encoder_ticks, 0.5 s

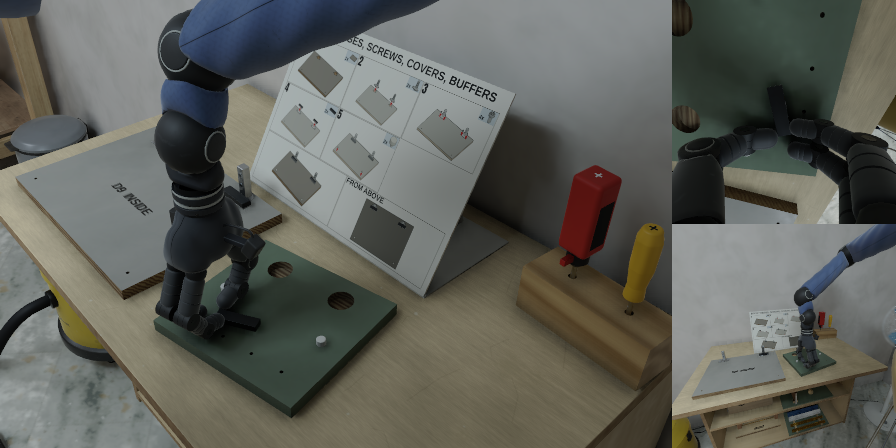R joints 87 41 -124 125 -61 -22 3, 513 -205 24, 0 0 -100, -97 24 0, 12, tips 0 -19 159, 15 16 160, -15 15 161. Torso joints 873. Base. Camera -70 -589 662, 76 28 -59, 33 -94 -1
3040,2516,639,3472,1359,1801,2082,12,0,-19,159,15,16,160,-15,15,161,873,0,0,2048

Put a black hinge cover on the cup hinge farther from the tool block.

3040,2516,639,3472,1359,1801,2082,5,0,-16,157,15,12,159,-15,10,159,873,0,0,2048
